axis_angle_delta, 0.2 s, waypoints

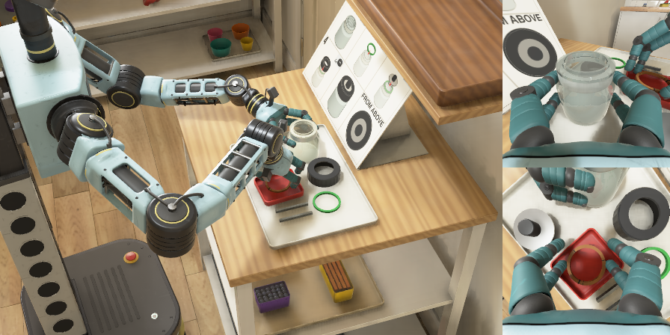R 491 -261 43, 31 32 -89, 71 -71 0, 58, tips 19 -37 131, 19 37 131, -19 38 131, -19 -38 131. L 586 -179 48, 37 -90 -20, -92 -38 0, 66, tips 19 40 131, 19 -42 131, -19 -45 131, -19 43 131. Camera -4 -1359 1222, 26 67 -69, 92 -40 -5

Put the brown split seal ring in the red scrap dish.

right position: 0.0 0.0 -1.1; rotation: -0.19 -0.88 0.44 0.1; gripper: 6.1; thumb: 0.0 -0.2 0.0; index: 0.0 0.2 0.0; middle: 0.0 0.2 0.0; ring: 0.0 -0.1 0.0
left position: 0.0 0.0 -0.1; rotation: -0.91 0.42 -0.04 0.2; gripper: 5.1; thumb: -0.1 -3.4 -0.7; index: 0.5 5.0 -2.0; middle: 0.5 5.7 -2.0; ring: 0.5 -5.2 -2.0
